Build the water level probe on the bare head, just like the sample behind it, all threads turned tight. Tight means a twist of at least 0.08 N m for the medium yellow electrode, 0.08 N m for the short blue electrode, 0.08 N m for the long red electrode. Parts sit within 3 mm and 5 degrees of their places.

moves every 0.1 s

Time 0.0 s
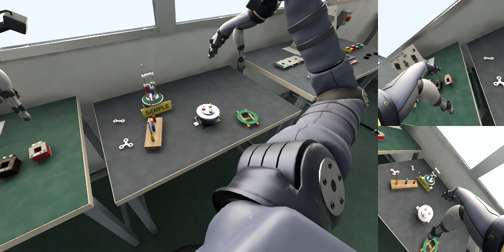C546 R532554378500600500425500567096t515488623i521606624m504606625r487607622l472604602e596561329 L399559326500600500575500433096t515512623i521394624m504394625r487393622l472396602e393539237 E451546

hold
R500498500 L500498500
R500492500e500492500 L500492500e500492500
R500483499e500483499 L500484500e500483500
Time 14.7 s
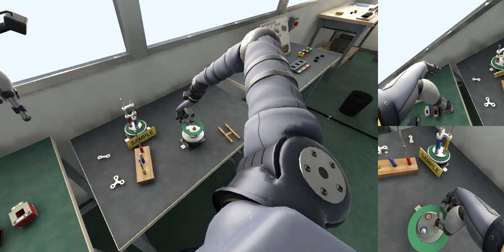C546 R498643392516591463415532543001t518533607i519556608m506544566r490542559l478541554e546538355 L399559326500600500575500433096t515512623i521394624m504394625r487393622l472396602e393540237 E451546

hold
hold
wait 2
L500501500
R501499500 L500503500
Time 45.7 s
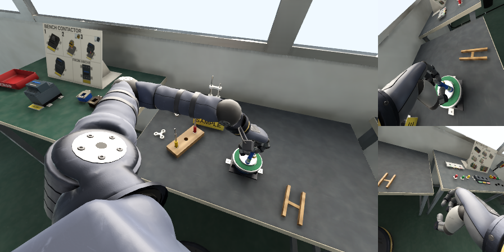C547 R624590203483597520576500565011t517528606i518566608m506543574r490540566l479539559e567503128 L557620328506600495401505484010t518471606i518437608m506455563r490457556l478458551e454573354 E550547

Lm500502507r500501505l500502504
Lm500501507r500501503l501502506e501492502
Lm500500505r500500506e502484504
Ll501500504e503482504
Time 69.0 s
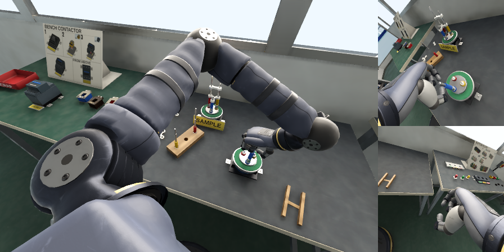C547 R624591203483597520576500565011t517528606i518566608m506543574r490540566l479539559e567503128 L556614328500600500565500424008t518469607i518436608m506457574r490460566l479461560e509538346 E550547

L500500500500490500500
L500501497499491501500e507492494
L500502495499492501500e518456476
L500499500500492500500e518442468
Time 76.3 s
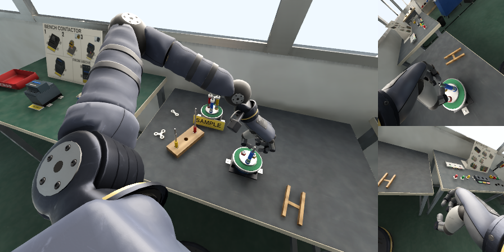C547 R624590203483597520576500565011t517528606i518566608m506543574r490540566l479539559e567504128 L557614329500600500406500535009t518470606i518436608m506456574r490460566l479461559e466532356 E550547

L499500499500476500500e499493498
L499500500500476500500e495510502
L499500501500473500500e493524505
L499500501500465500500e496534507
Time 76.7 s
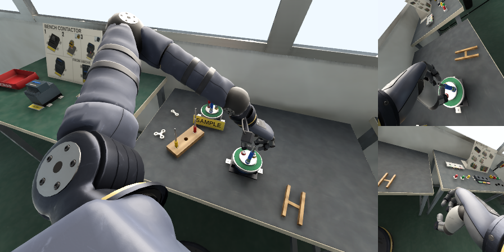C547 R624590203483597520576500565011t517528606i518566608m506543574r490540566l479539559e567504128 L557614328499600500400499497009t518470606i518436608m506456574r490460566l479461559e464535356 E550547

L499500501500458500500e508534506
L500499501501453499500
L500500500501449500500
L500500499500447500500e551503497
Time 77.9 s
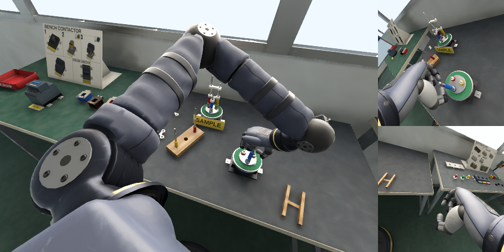C547 R624590203483597520576500565011t517528606i518566608m506543574r490540566l479539559e567503128 L556614328500600500558500418009t518470606i518436608m506456574r490460566l479461559e509535346 E550547

L500501498499479501500e517472481
L500501498499480501500e524446463
L501498500500487500500e517457469
hold
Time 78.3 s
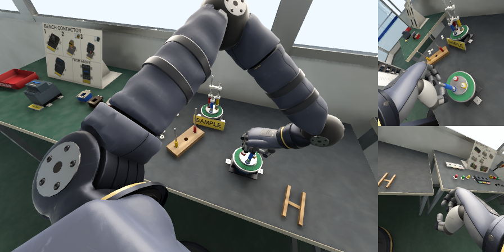C547 R624590203483597520576500565011t517528606i518566608m506543574r490540566l479539559e567503128 L556614327500600500578500437009t518470606i518436608m506456574r490460566l479461559e517520334 E550547

hold
L498500503500500500500
L499500502
Lt500496500i501504500
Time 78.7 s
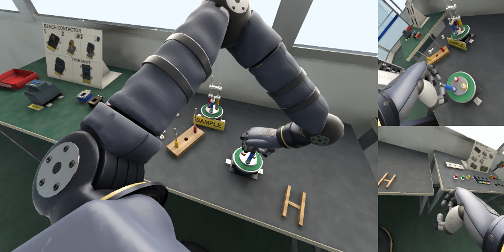C547 R624590203484597519576500565011t517528606i518566608m506543574r490540566l479539559e567503128 L556614327500600500578500438009t518470606i518436608m506456574r490460566l479461559e517519334 E550547

Lt500495500i501505500
L500500499i501505500
Li500505500
Li500505500
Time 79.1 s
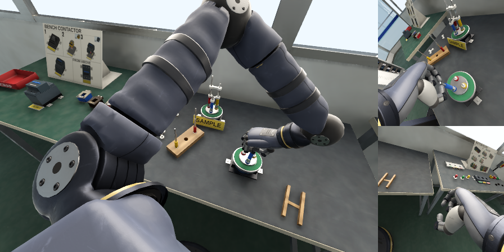C547 R624590203483597520576500565011t517528606i518566608m506543574r490540566l479539559e567504128 L556614327500600500578500438001t518465606i519442608m506456574r490460566l479461559e517519334 E550547

Lt500499500i500505500
Lt500498500i500501500
Lt500497500
Lt500496497i501507496m500500499r500500499l500500499
Lt501490494i503513492m500500497r500500497l501500498
L500500500500504500500t502485490i504517488l501500497
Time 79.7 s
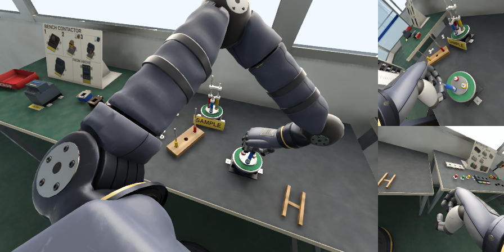C547 R624590203483597520576500565011t517528606i518566608m506543574r490540566l479539559e567504128 L556614327500600500578500438000t518463606i519444608m506456573r490460566l479461559e517519334 E550547

L500500501500522500500t502486491i504516489m500500497r500500497e492502508
L500500501500541500500t502485491i504517489m500500497r500500497l501500497e482505516
L500500502500549500500m500500497r500500497e474513524
L501500502499550500500m500500497r500500497l500500498e466517529
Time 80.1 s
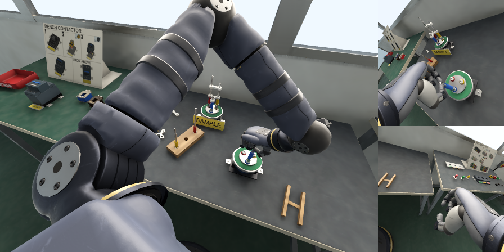C547 R624590203483597520576500565011t517528606i518566608m506543574r490540566l479539559e567504128 L556614328499600500537501407000t518463606i519445608m506456569r490460561l480461555e510522341 E550547

L502500501499550499500m500500497r500500497l500500498
L502500501500551499500e460507521
L502500500500551500500m500500497r500499497l500499498e452514523
L503500500500550500500e446520522
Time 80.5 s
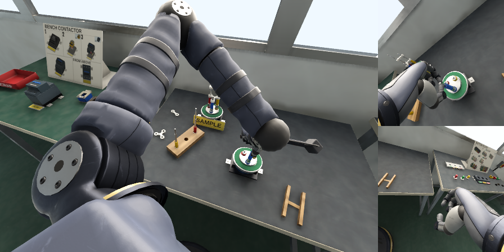C547 R624590203483597520576500565011t517528606i518566608m506543574r490540566l479539559e567504128 L556614329499600500461500408000t518463606i519445608m507456565r491460558l479461553e492527351 E550547

L503500500500550499500e443525518
L503500500500550499500m500499498r499499499l500499499
L502500499500548500500
L502500498500546501500
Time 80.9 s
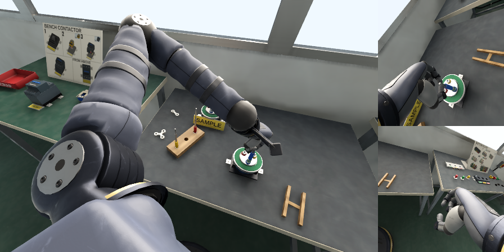C547 R625590203484597520576500565011t517528606i518566608m506543574r490540566l479539559e567504128 L557614329500600500408500460000t518463606i519446608m507455563r490458557l479459551e470534356 E550547

L502500498499539500500r500498499l500499500e485489497
L501500498499529500500
L501500498500524500500
L501500498500524500500e503493498
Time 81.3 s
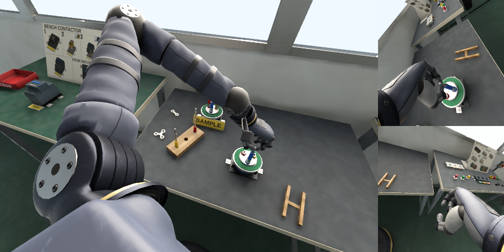C547 R624590203483597520576500565011t517528606i518566608m506543574r490540566l479539559e567504128 L557614329500600500400500508000t518463606i519446608m507455562r490457556l478459551e466529355 E550547

L501500498500524500500e497510503
L501500498500524500500e496525506
L500500498500525501500e496532507
L500500498500526501500e499533506
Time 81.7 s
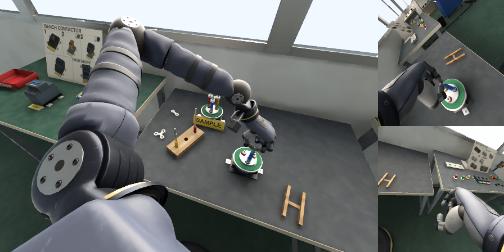C547 R624590203484597520576500565011t517528606i518566608m506543574r490540566l479539559e567504128 L558614328500600500410500544000t518463606i519446608m507455562r490457556l478458551e465537357 E550547

L500500498500531500500e504536505
L500500498500539500500
L500500498500546500500
L500500498501550500500
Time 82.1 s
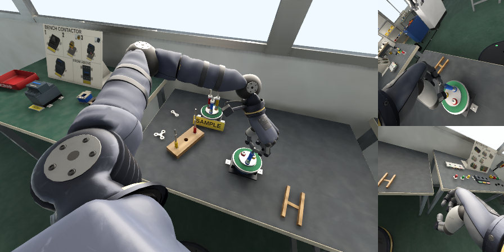C547 R624591203483597519576500565011t517528606i518566608m506543574r490540566l479539559e568504128 L558615328500600500449500586000t518463606i519446608m507455562r490457556l478458551e472550358 E550547

L499500498501551500500
Re499500500 L499500498500551500500e546503493
L499500498501551501500
L498500498501551501500e544497488
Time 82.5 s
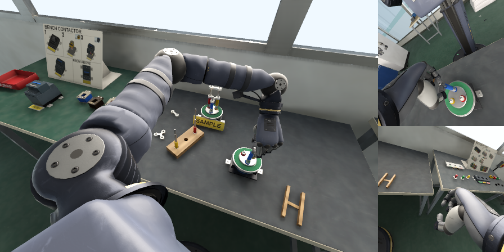C547 R624591203483597519576500565011t517528606i518566608m506543574r490540566l479539559e567503128 L557615327500600499524500597000t518464606i519446608m507455562r490457556l478458551e490553355 E550547

L498500499501551500500e541492486
L498500499501551500500
L498500500502551500500e528494487
L498500500502551500500e525488487
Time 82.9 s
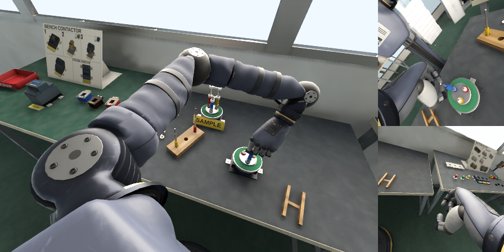C547 R624591203484597520576500565011t517528606i518566608m506543574r490540566l479539559e567503128 L557614327500600499585501552000t518464606i519446608m507455562r490457556l478458551e506550349 E550547

L499500500502543500500e518482489
L500500501501523500500
L500500501
hold
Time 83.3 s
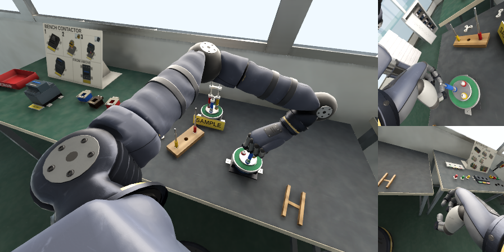C547 R624590203484597520576500565011t517528606i518566608m506543574r490540566l479539559e567503128 L556614327499600499599501515000t518464606i519446608m507455562r490457556l478458551e510546347 E550547

hold
hold
hold
hold
L500500502
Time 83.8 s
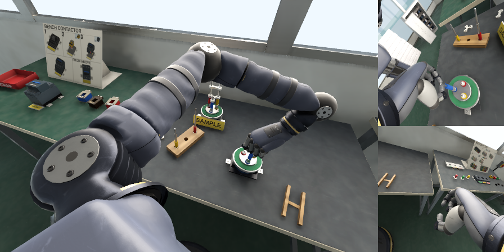C547 R624590203483597520576500565011t517528606i518566608m506543574r490540566l479539559e567503128 L556614327499600500599501515000t518464606i519446608m507455562r490457556l478458551e510546347 E550547

hold
hold
L501501502501492499500t501490495i502510494e498498501
L501501502501482499500t500498499i500502499
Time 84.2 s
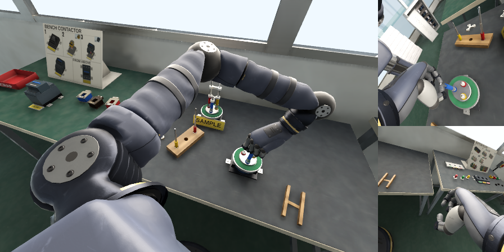C547 R624590203484597520576500565011t517528606i518566608m506543574r490540566l479539559e567504128 L557614327500600500597500523000t518464606i519446609m507455562r490457556l478458551e510546347 E550547

L501501502500468500500t500501500i500499500
L502501502499455500500t500503500i499498500e481505510
L501501502500449500500t501504501i500496500
L501500501500448500500t501506500i499492499m500500502r500501501l500501501e468502514
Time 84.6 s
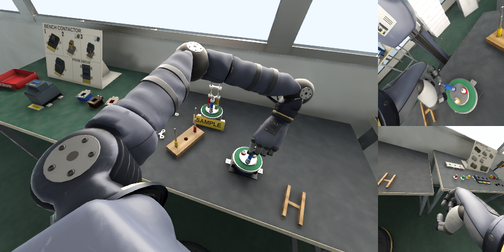C547 R624590203483597520576500565011t517528606i518566608m506543574r490540566l479539559e567503128 L557614327500600501561500579003t518467607i519442609m507455562r490457556l478459551e503547351 E550547

L501499501500447499500t500504500i499491499m500501506r500500503l500501504
L501499501500447499500i499495499m500502507r500501504l500501503e456500514
L500499501499448499500t499500500m500501507r500502507l501501505e456496511
L500499502499448499500i500501500m500500506l501501504
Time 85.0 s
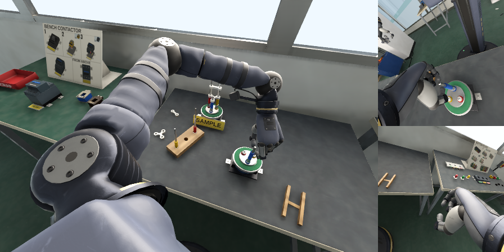C547 R624590203483597520576500565011t517528606i518566608m506543574r490540566l479539559e567503128 L558614328500600501487499599009t518470606i518436608m507457571r490459562l478460556e485546356 E550547

L500500502500448500500r500500503l501501504e455492505
L500499501500449499500r500500502
L499499500499454499500r500500502
L499499501499460499500m500500501l500500501e477481498
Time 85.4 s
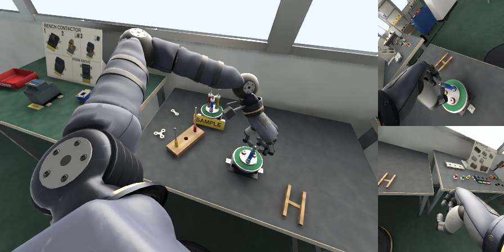C547 R624589203483597520576500565011t517528606i518566608m506543574r490540566l479539559e567503128 L558614329499600500424499565008t517470606i518436608m507457573r490459565l479461559e468542358 E550547

L500500501500465499500r500501501
L500500500500469499500
L499500499500473500500e498483496
L499499500500474500500e495496499
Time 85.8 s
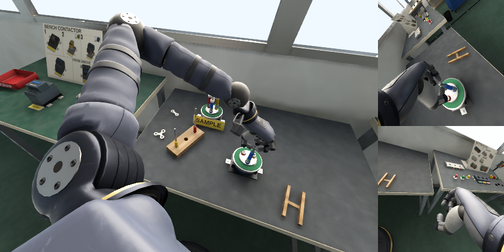C547 R624591203483597520576500565011t517528606i518566608m506543574r490540566l479539559e567503128 L557614329500600500403500525008t517470606i518436608m507457574r490460566l479461559e465533356 E550547

L499500500500473500500e494512502
L499500501500469500500e494525504
L499500501500465500500e497532505
L499499502500461500500e507529504
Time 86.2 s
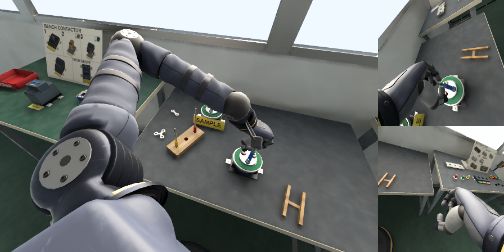C547 R624590203483597520576500565011t517528606i518566608m506543574r490540566l479539559e567503128 L557614329499600499403499476008t517470606i518436608m507457574r490460566l479461559e463542357 E550547

L500499501500455500500
L500500500501451500500
L500500499501450500500e550504497
L499500498500449500500e553499494
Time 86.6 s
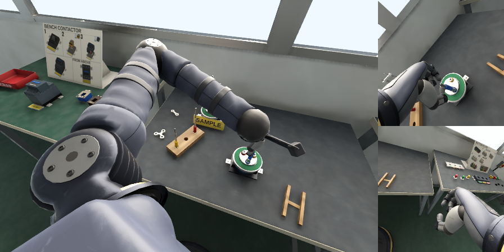C547 R624590203483597520576500565011t517528606i518566608m506543574r490540566l479539559e567503128 L556614329501600499445500417008t517470606i518436608m507457574r490460566l479461559e477548358 E550547

L499501498500448501500e555499490
L499501498500448502500e552498487
L499501498500448502500e549486483
L500500498500448502500e545470479
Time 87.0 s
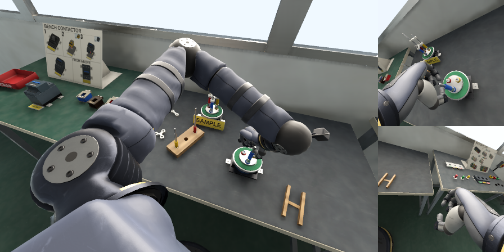C547 R624590203484597519576500565011t517528606i518566608m506543574r490540566l479539559e567504128 L556615328501600499521499402008t517470606i518436608m507457574r490460566l479461559e498546352 E550547

L499499498500448502500e539463476
L500499498500455501500e527474481
L500498499500474501500
hold
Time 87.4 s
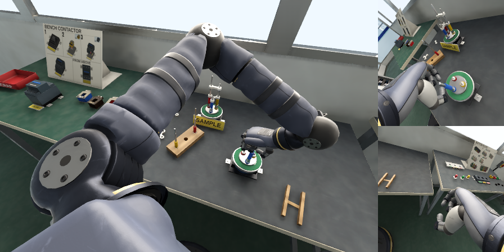C547 R624590203483597520576500565011t517528606i518566608m506543574r490540566l479539559e567503128 L556614328500600500567500426008t517470606i518436608m507457574r490460566l479461559e510536345 E550547

L500500501500499500500
L500500500
hold
hold
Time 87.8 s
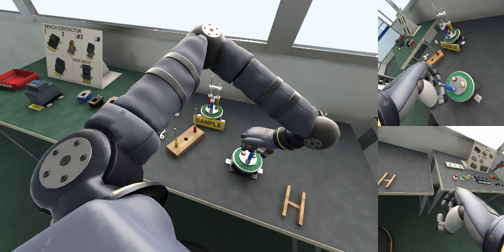C547 R624590203483597520576500565011t517528606i518566608m506543574r490540566l479539559e567503128 L556614328500600500567500426008t517470606i518436608m507457574r490460566l479461559e510536345 E550547

hold
hold
L499500500
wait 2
Lt500499500i500502500
Lt500495500i500505500
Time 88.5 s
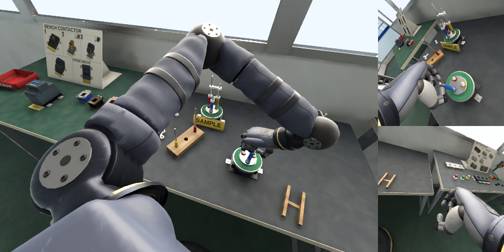C547 R624590203483597520576500565011t517528606i518566608m506543574r490540566l479539559e567503128 L556614328500600500567500426008t517470606i518436608m507457574r490460566l479461559e510535345 E550547

hold
Li501505500
Li501505500
Lt500504500i501505500
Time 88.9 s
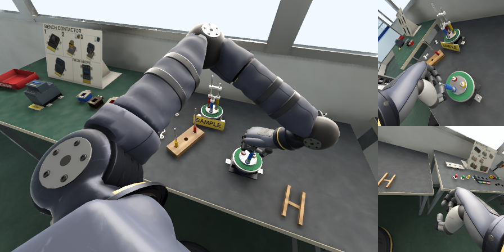C547 R624590203483597520576500565011t517528606i518566608m506543574r490540566l479539559e567503128 L556614328500600500567500426001t517465607i519442608m507457574r490460566l479461559e510535345 E550547

Lt500504500i500505500
L500500500t500501499i500501499
Lt501492497i501506496m500500498r500500499l500500499
Lt502485493i503511492m500500497r500500497l501500497
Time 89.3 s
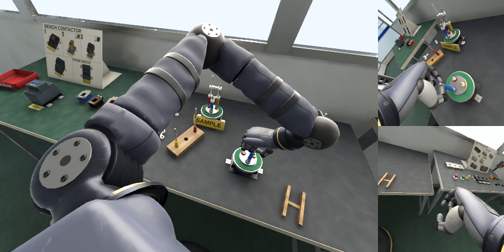C547 R624590203483597520576500565011t517528606i518566608m506543574r490540566l479539559e567503128 L556614328500600500567500426000t517466606i519445608m507457574r490460566l479461559e510535345 E550547

Lt502484491i503514490m500500497
Lt502486492m500500497r500500497l501499497
L500499499500501500500t502485492i504516490m500500497r500500497l501500498
L500500500500516500500m500500497l500500498
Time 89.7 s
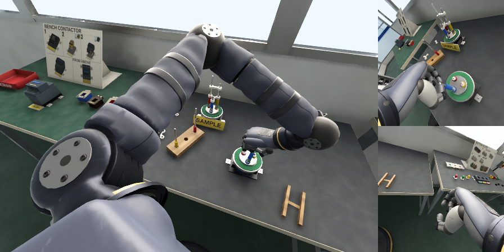C547 R624590203483597520576500565011t517528606i518566608m506543574r490540566l479539559e567503128 L556614328500600500567500426000t518464605i519446608m507457570r490460562l479460556e510535345 E550547

L500500501500537500500m500500497r500500497l500500498e488489504
L500500501500548500500
L500500502500551500500m500500497r500499497l500499498e472487510
L501500501499551500500
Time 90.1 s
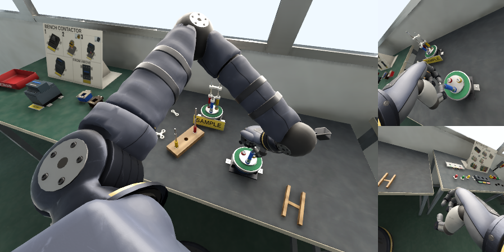C547 R624590203483597520576500565011t517528606i518566608m506543574r490540566l479539559e567503128 L556614329500600500507500400000t518464606i519446608m507457567r490460559l479460553e502530348 E550547

L501500501499551500500m500500497l500499498e460492513
L501500501500552500500m500499498r499499498e451503516
L501500500500552500500e444515517
L501501500499551500500e441520514
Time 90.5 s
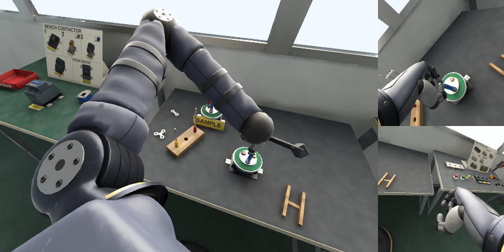C547 R624590203483597520576500565011t517528606i518566608m506543574r490540566l479539559e567503128 L556614329499600500442500419000t518464606i519446608m507456564r490459557l479459552e481532355 E550547

L501501500500551500500i504516488m500499499r500498499l500499499
L501501500500546500500
L501501499499538500500e481492498
L500501499499534500500
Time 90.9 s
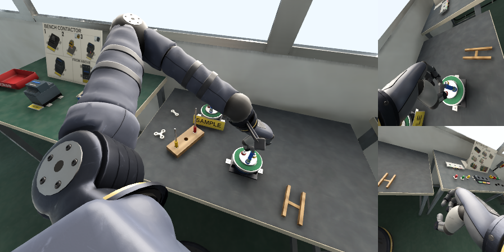C547 R624590203483597520576500565011t517528606i518566608m506543574r490540566l479539559e567503128 L557614329499600500401500485000t518464606i519446608m507455563r490457556l478458551e466533356 E550547

L500501499499530500500
L500500499500526500500e503494498
L500500499500524500500e497510503
L500500500500524500500
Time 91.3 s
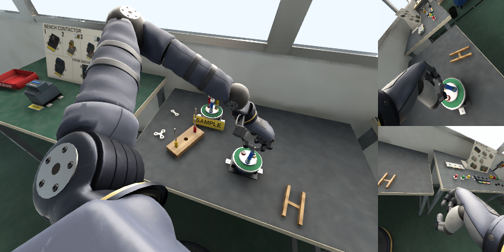C547 R624590203483597520576500565011t517528606i518566608m506543574r490540566l479539559e567503128 L557614329500600500402500522000t518464606i519446608m507455563r490457556l478458551e465531356 E550547

L500501500500526500500
L500500499500530500500
L500500499500533500500
L500500499500537500500
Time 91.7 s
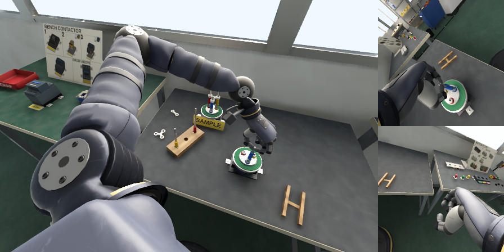C547 R624590203483597520576500565011t517528606i518566608m506543574r490540566l479539559e567503128 L557614328500600500424500565000t519464606i519446608m507455563r490457556l478458551e467541358 E550547

L500500499500544500500e529515501
L499500498500550500500
L499500498501552500500e545506495
Re500500500 L499501499501552500500
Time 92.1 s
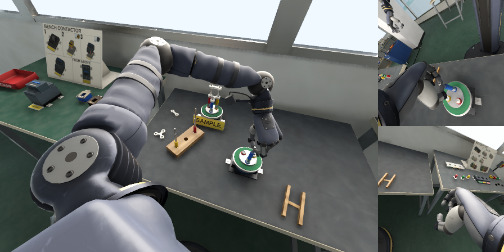C547 R624590203483597519576500565011t517528606i518566608m506543574r490540566l479539559e567503128 L557614327500600500487500599000t519464606i519446608m507455563r490457556l478458551e482546357 E550547

L499500499501552500500
L498500499501551501500
L497501500501551501500t498485491e539499486
L497501500501552500500
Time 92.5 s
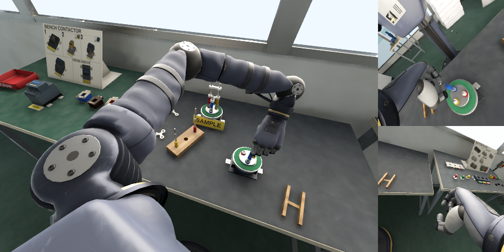C547 R624591203483597520576500565011t517528606i518566608m506543574r490540566l479539559e567503128 L557614327500600500561500579000t521464606i519446608m507455563r490457556l478458551e500547352 E550547

L497500500501551500500e527496487
L498500501500543501500
L499500501500523501500
L500500501501507500500
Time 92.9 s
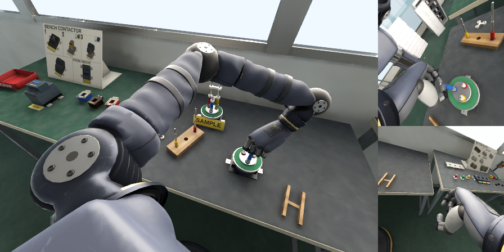C547 R624590203483597520576500565011t517528606i518566608m506543574r490540566l479539559e567503128 L556614327500600499595501532000t521464606i519446608m507455563r490457556l478458551e509546348 E550547

hold
hold
Lt497491495i502511493
Lt499498499i500502499
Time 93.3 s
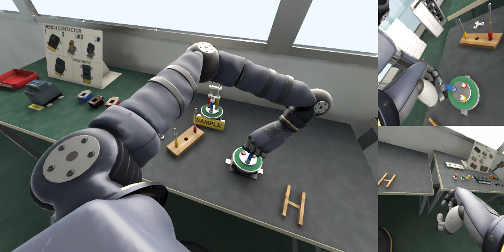C547 R624590203483597520576500565011t517528606i518566608m506543574r490540566l479539559e567503128 L556614327500600500595500531000t521464606i520446608m507455563r490457556l478458551e509546347 E550547

Lt500501500i499499500
L500501500t501503500i499497500
Lt500504501i499496500
Lt499507500i499492499m500501502r500501501l500501501
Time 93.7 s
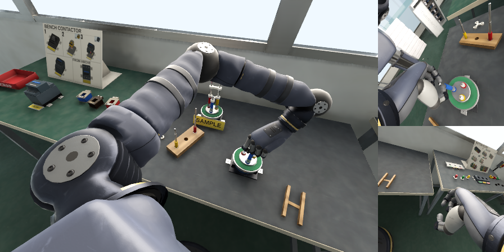C547 R624590203483597520576500565011t517528606i518566608m506543574r490540566l479539559e567503128 L556614327500600500595500531004t521467607i518442608m507455563r490457556l478458551e509546347 E550547

Lt498508501i499490499m500501505r500501502
Lt497505501m500501506r500502506l501502505
Lt497502500m499500506r500501504l501501504
Lm499500506l501501506
